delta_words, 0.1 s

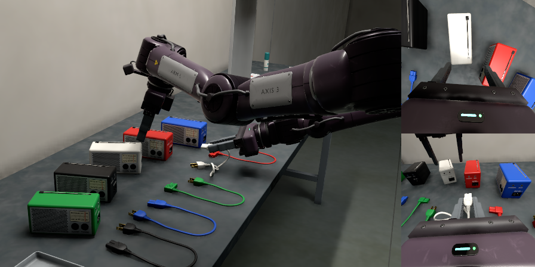R 57 459 1170, -92 34 19, 20 0 98, 21. L -128 413 1143, -30 96 0, 6 1 100, 80. Camera 1319, 2 34 94, 100 -5 0

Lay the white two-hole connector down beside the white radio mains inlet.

R right 0 close 21 L right 49 down 8 away 15 tipnear 1 cw 2 tipright 3
